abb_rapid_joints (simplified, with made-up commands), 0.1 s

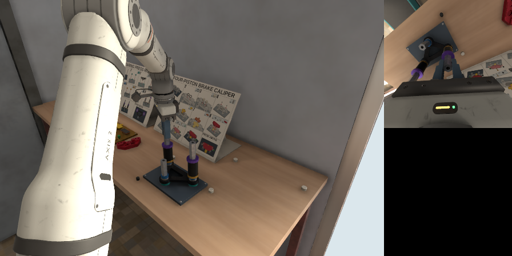R joints -33 34 88 0 58 63, 557 318 161, 0 0 -100, 51 86 0, 18. Torso joints 519. Base. Camera 46 -217 571, 68 56 -47, 63 -78 -1
MoveAbsJ [-32.5,34.2,88.1,0.0,57.7,63.3], v10, fine, tool0;
g_MoveTo 17.9;
Set_torso [519.5];
Set_base [0.0,0.0,0.0];

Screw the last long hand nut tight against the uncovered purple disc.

MoveAbsJ [-32.3,34.1,88.0,-0.1,57.8,93.6], v20, fine, tool0;
g_MoveTo 14.0;
Set_base [0.1,0.0,0.0];
